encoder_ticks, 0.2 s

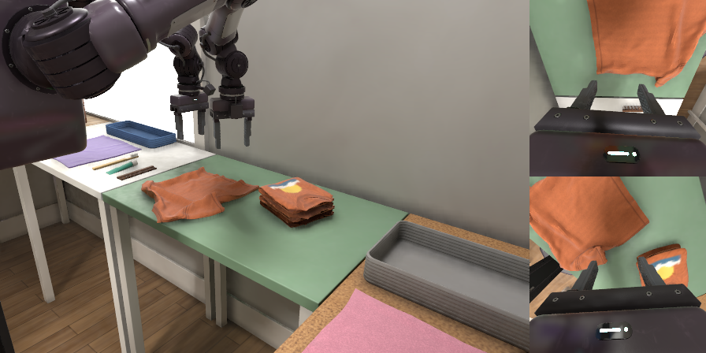R joints 117 14 -127 86 -61 27 102, 539 -79 172, 1 1 -100, 86 -52 0, 70. L joints 112 17 -127 79 -65 26 58, 567 126 154, -1 0 -100, -100 5 1, 70. Torso joints 733. Base. Camera -192 -777 482, 72 58 -38, 63 -78 2
3380,2207,608,3029,1349,2360,3210,70,3323,2241,608,2942,1309,2348,2703,70,733,0,0,2048

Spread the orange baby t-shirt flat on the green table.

3326,2153,591,2913,1351,2382,3074,46,3287,2210,594,2877,1327,2349,2689,46,735,0,0,2048
